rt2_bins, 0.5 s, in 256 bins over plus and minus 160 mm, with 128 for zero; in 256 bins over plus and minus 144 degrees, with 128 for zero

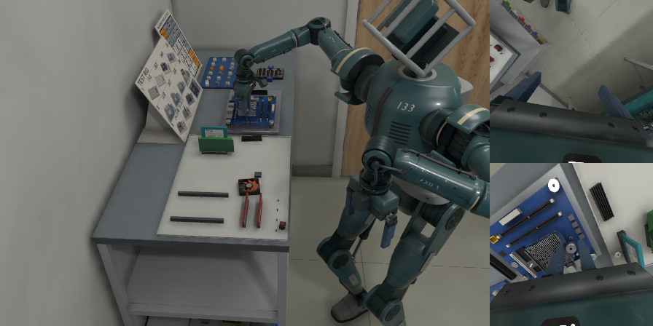R 253 -592 942, 0 0 -100, 78 62 0, 26. L 413 263 1114, 0 0 -100, 0 100 0, 110. Base. Camera 1015 811 1916, -37 -70 -62, -87 50 -4

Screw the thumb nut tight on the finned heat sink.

0 128 128 128 128 128 137 226 128 128 128 128 128 128 0 128 128 128
